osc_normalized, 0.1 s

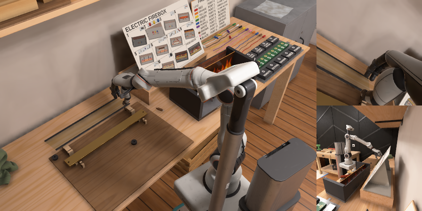R 641 196 165, 20 2 -98, 97 14 21, 37, tips 21 37 176, 34 95 178, 9 96 178, -14 57 94, -30 55 85. Base. Camera -438 666 1199, 61 -40 -68, -54 -84 0

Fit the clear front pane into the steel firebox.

[0.002, 0.058, -0.009, 0.013, -0.040, 0.006, 0.46, 0.000, 0.000, 0.000, 0.000, 0.000, 0.000, 0.000, 0.000, 0.000, 0.000, 0.000, 0.000, 0.000, 0.000, 0.000, 0.000, 0.000, 0.000]
